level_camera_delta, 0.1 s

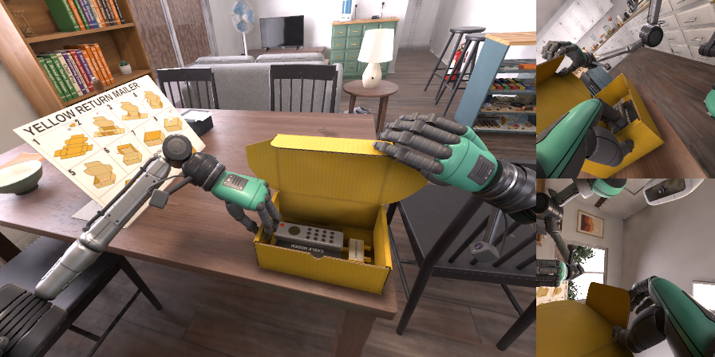R 179 212 343, -68 0 74, -55 -66 -51, 35, tips 16 24 124, 21 76 126, 4 72 125, -13 73 122, -28 75 109. L -43 374 324, 24 97 -6, -92 25 29, 3, tips 14 -39 123, 20 -57 125, 5 -57 125, -10 -43 56, -22 -41 51. Base. Head 18 22. Camera 1187, -5 60 80, 100 8 0

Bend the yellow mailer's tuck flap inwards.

R512498493492500509503t499498500i500499500m500501500r500500500l500500500 L502513501499500501497t506466481i499520491m499519490r500500500l500500500 B500500500
